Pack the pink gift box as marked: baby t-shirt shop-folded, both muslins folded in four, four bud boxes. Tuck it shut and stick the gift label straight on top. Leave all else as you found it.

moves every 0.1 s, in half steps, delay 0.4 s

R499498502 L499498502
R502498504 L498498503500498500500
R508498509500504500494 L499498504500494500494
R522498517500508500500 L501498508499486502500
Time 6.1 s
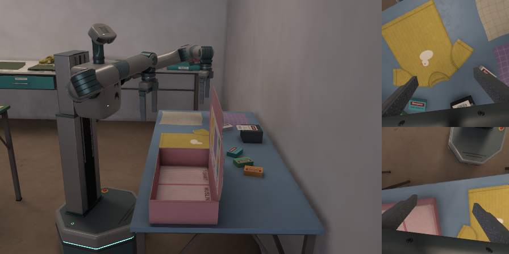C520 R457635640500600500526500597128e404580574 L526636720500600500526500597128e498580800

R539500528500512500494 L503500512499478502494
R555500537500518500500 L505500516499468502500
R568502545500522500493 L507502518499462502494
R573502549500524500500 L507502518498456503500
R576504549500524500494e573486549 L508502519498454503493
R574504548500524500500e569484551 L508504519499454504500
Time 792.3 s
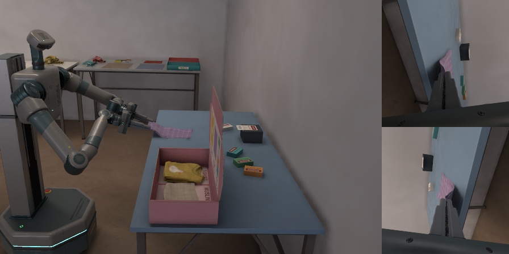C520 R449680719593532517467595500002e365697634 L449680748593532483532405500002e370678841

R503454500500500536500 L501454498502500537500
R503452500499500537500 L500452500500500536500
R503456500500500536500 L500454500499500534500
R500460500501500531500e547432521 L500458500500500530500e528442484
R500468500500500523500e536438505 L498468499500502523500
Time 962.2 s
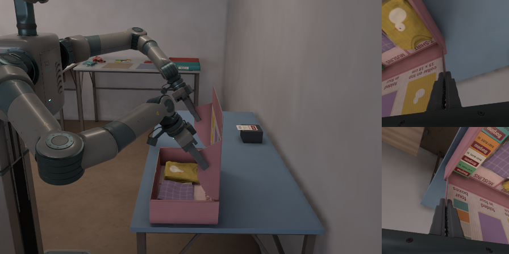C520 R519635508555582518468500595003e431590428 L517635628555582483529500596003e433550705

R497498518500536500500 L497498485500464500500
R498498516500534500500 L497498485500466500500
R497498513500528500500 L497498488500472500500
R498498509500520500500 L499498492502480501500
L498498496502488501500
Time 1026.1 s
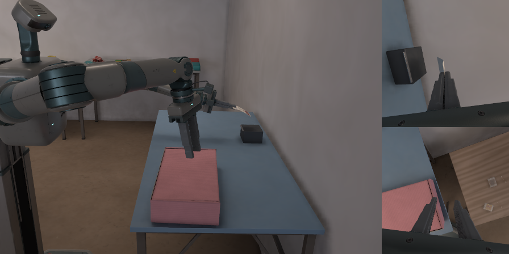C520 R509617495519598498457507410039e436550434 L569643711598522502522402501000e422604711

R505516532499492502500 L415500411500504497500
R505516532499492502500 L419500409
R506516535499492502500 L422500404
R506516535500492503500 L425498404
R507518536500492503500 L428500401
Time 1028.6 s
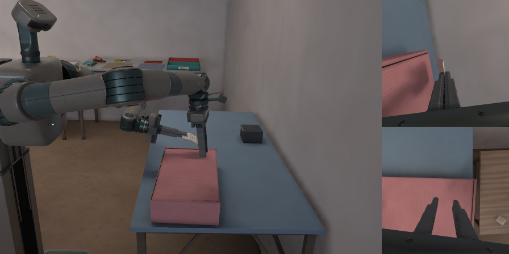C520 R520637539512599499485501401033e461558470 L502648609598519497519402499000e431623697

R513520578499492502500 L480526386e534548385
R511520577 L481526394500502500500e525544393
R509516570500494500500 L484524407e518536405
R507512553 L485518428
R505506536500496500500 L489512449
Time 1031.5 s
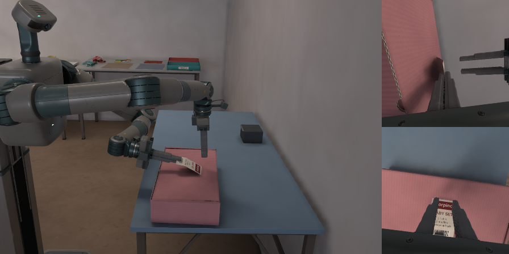C520 R521652567507600500495500400030e469568498 L498659569598520496520402499000e446642655

R483526499500500503500 L494510498
R483528499 L494512498499500504500
R484528501500500503500 L493512499
R486526499 L493512499500500503500
R488522499500500503500 L494512501500500503500
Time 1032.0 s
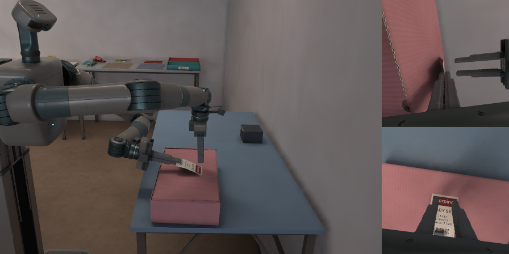C520 R518658568504600500496500400030e469572497 L498661569598521496521402499000e446643655

R490516500 L494510501
R493512499 L496506499
hold
hold
hold
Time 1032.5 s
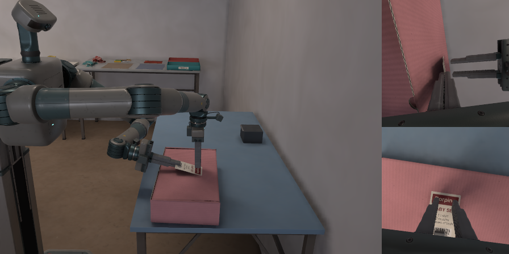C520 R515663568502600500496500400030e470575497 L497664569597524496523403499000e445645655

hold
R497500500
R497506500
R497510500
R498512499
R498512499
R498510499
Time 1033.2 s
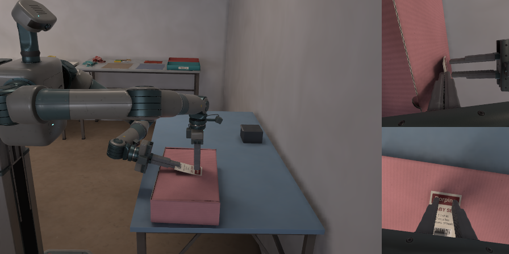C520 R514665568502600500496500400030e470577497 L496665569597524496524403499000e444645655

R497510500e501506508
R497508500 Le506492502
hold
R498502499
hold
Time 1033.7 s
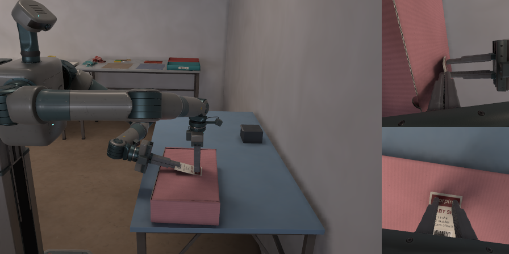C520 R514668568502600500496500400030e470578497 L496665569597524496524403499000e444645655

R498502499
R498498499
hold
hold
hold
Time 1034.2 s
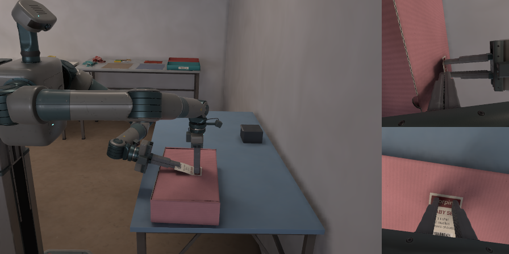C520 R514669568502600500496500400030e470578497 L496665569597524495524403499000e445644655

hold
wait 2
R497500500
R497502500
R497504500
hold
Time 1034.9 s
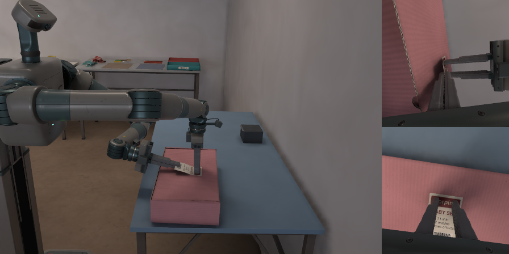C520 R514669568502600500496500400030e470578497 L496665569597524496524403499000e445644655

R498502499
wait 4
L497498500500500500514
hold
hold
hold
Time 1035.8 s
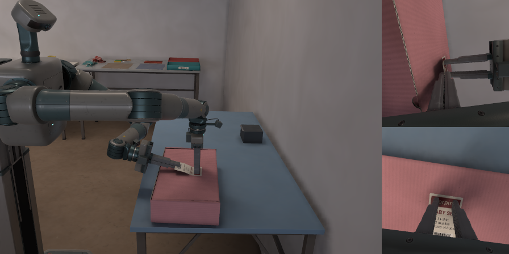C520 R514670568502600500496500400030e470579498 L496665569597524496524403499000e445644655

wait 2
L496498499
L491498498
L483498499
L477496500
L470494500
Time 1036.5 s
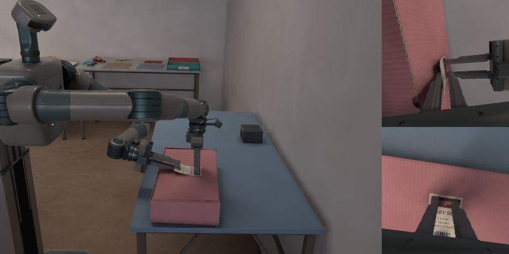C520 R514670568502600500496500400030e470579498 L496665569597524496524403499014e445644655

L464492500
L462492501
L462490501e487518497
L465488503500500503500e480524500
L465486506e475528503
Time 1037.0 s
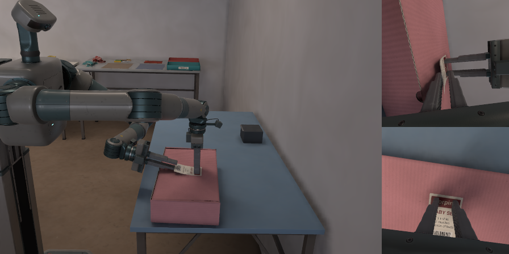C520 R514670568502600500496500400030e470579498 L492664569597524495524403499014e444645655

L467486510500500503500e469534507
L467484513500500503500e466536511
L472484516e465534513
L477484517e469526514
L482488514500500500500e473522512
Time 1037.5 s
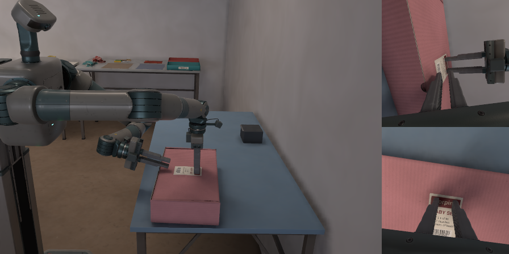C520 R514670568502600500496500400030e470579498 L485662569597526495526403499014e441649654

L488492509e478518508
L494494505500500500500e486512505
hold
hold
hold
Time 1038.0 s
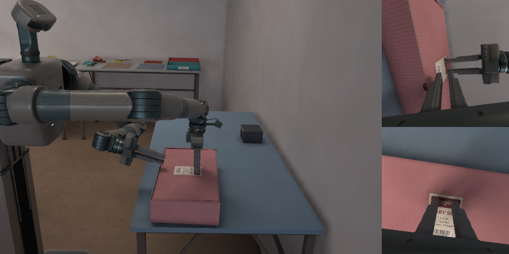C520 R514670568502600500496500400030e470579498 L480660573596527495527404499014e435656656

R498504499
L498500499
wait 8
R496498499
R496494499
R486490499
R477488500
R467488500498500499500
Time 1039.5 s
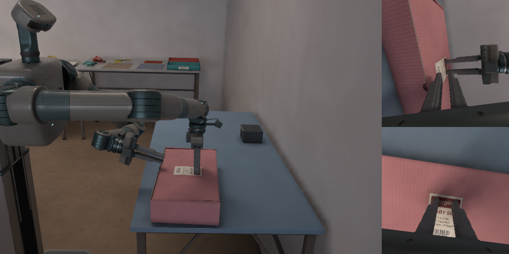C520 R514670568502600500496500400030e470579498 L480660573596527495527404499014e433658657

R464494500
R463498502
R464504500
R472506501
R480508500
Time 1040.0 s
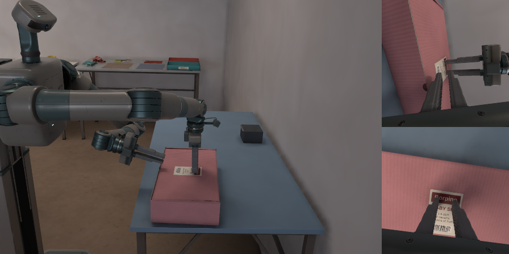C520 R512669568502600500496500400030e470577496 L480660573596527495527404499014e433658657

R487506500
R493504499
hold
hold
hold
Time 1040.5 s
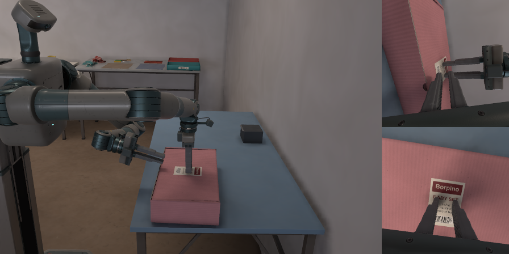C520 R506669568502600499496500400030e469577494 L480660573596527495527404499014e433658657

hold
R497500500
R497502500
R497504500
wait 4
R497504500
hold
hold
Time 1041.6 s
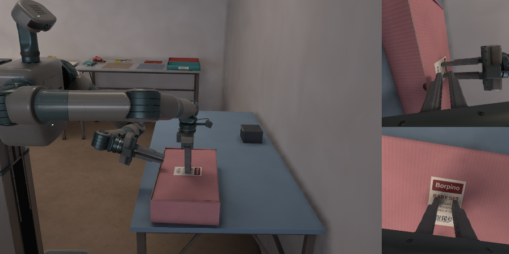C520 R505670568502600500496500400030e469577494 L480660573596527495527404499014e433658657

hold
hold
R497504500
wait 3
R497504500
hold
hold
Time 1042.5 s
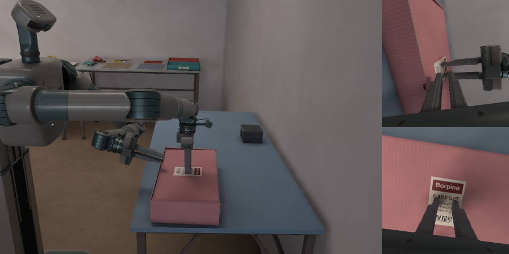C520 R505670568502600500496500400030e469578494 L480660573596527495527404499014e433658657

R496498499500500503500
R494492501
R484490501
R476488502
R467488500
R463492499
R463498499
R464504500
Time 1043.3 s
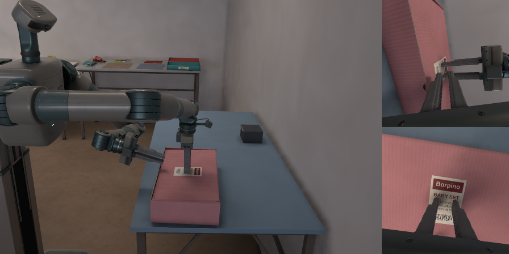C520 R504670568501600500496500400030e469578494 L480660573596527495527404499014e433658657

R469508501
R477510500
hold
hold
hold
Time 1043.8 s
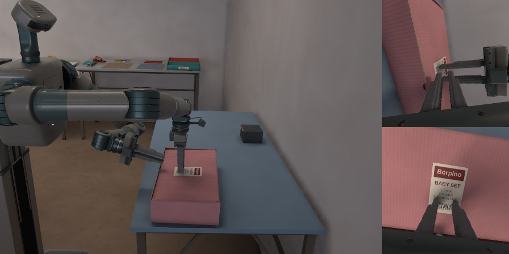C520 R497669568501600500496500400030e469576491 L480660573596527495527404499014e433658657

hold
R497500500
R497502500
R497504500
R497506500
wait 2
R497504500
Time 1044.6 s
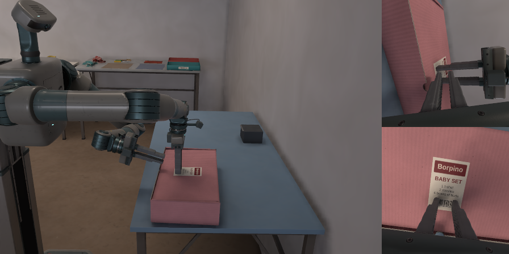C520 R495671568501600500496500400030e469577491 L480660573596527495527404499014e433658657

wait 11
R497500500 L498496499
R497492500e500494503 L497486500e500488500
R497478500e500482503 L497474500e500474500
R497460500e500466503 L497458500e499458502
R497444500e500452503 L497444500e502448501
R498434499e500446500 L498436499e504444498
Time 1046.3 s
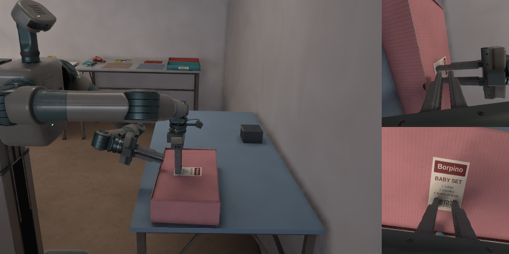C520 R495671568501600500496500400030e469577491 L480659573596527495527404499014e433658657

R498436499e500446500 L498438499e504444498
R498442499e502450501 L498442499e503446500
R498448499e500454503 L498448499e499448502
R497448500e500452503 L497448500e499446502
R497446500e500450503 L497446500e499446502
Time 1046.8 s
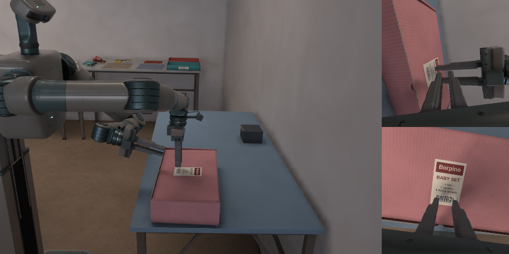C520 R495662568501600500496500400030e469570491 L480650573596527495527404499014e433650657

R497444500e500450503 L497444500e502444501
R498446499e500452503 L498446499e500446503
R498448499e500452503 L498446499e499446502
R498446499e500450503 L498444499e500446500
R497446500e500450503 L497446500e502446501
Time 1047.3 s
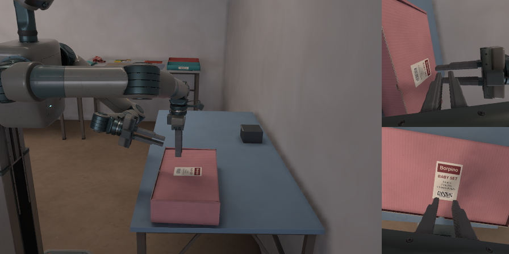C520 R495650568501600500496500400030e469559491 L480639573596527495527404499014e433639656

R497448500e500454503 L497448500e502448501
R497450500e500456503 L497450500e500450503
R497452500e500456503 L497452500e499450502
R498452499e500456503 L498452499e499450502
R498458499e500460503 L498458499e498450503
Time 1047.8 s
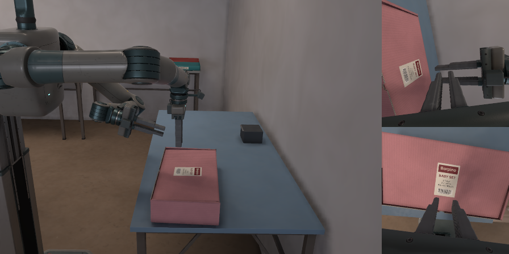C520 R495640568501600500496500400030e469547491 L480628573596527495527404499014e433628656

R498468499e500470503 L498468499e496458505
hold
hold
R497496500
hold
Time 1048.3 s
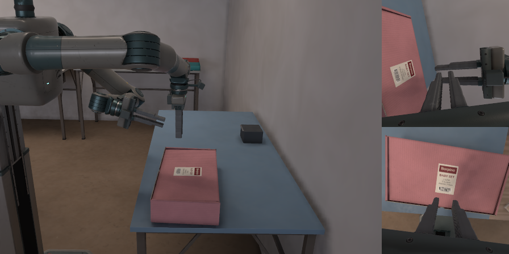C520 R495630568501600500496500400030e469538491 L480618573596527495527404499014e433618656

hold
hold
R499494492500500500503 L496498502500500500503e493504502
R500494480500502500513 L498498503500500500513e486510505
R506490459501504498500 L498498506e478514508
R508488441500506497512 L498498509500500500514e476516512
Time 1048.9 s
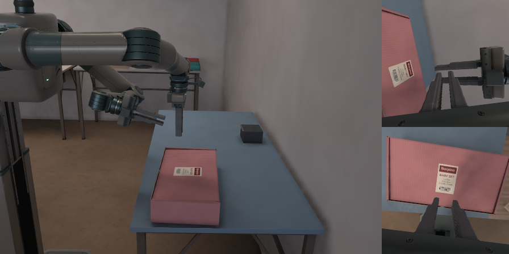C520 R495629568501600500496500400030e469535491 L480617573596527495527404499014e433615657

R513482421500510497500 L497498513e475514516
R514482407500512497513 L497498513500500500514e475514516
R516480401501512496500 L498498516e474514518
R516480398501512496513 L498496516500500500513e477512517
R516478398501512496500 L498498516
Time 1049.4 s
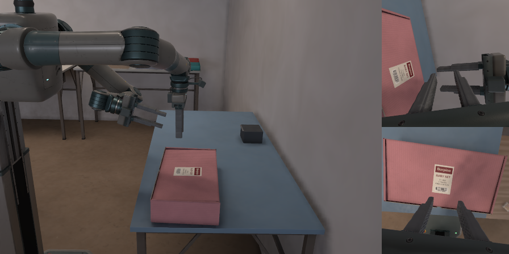C520 R496628563502600500494500400055e468534486 L480617574596528495528404499041e430617658

R516480398500512497513 L497498518500500500514
R516480398500512497500 L498498519
R518480398500512497513e465490427 L499498517498500499514
R517478399501512496500e464488432 L499498517
R517478399501512496509e461490432 L499498517501500498510
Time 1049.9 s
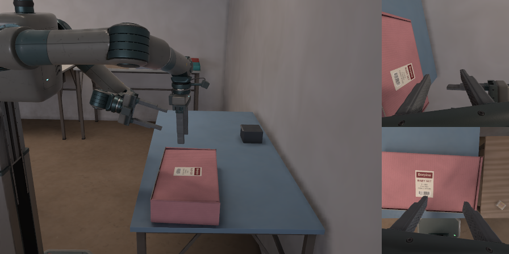C520 R500624544505600500486501401081e463531469 L480617577596528495528404499068e425620661

R514480407500512497500e462492438 L497498518
R514484417500510497504 L498498516500500500504
R511486437500508497500
R507490458 L498498509
R502492478498504499500
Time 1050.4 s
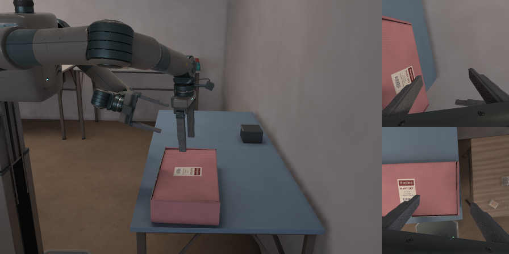C520 R504620522507600501477502403116e456529453 L480617581596527495527404499106e423619665

hold
hold
hold
hold
hold
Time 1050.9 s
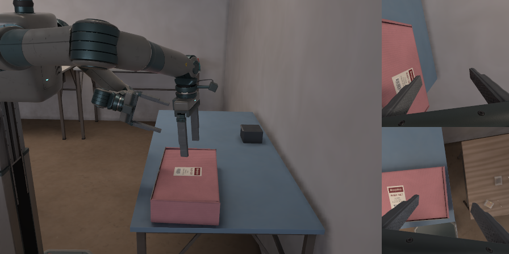C520 R507618510509600500472503404120e450528444 L480617583596528495528404499110e423619668

L496498502
R498498503
hold
hold
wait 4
R496498502
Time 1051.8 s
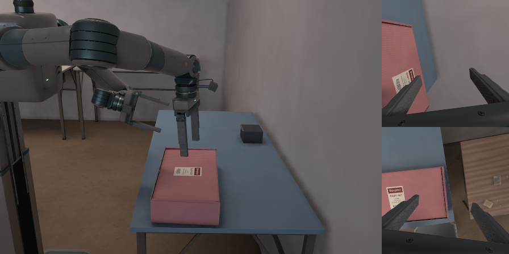C520 R507618510509600500472502404120e450528445 L480617583596528495528404499110e422619668

hold
hold
hold
hold
hold
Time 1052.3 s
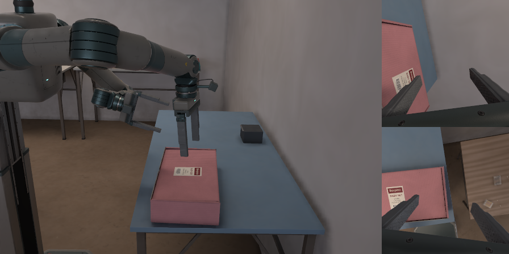C520 R507618510509600500472502404120e450528445 L480617583596528495528404499110e422619668

hold
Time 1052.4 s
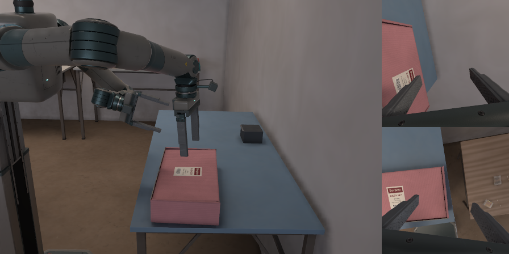C520 R506618510509600500472502404120e450528445 L480617583596528495528404499110e422619668

hold
hold
hold
hold
hold
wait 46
done
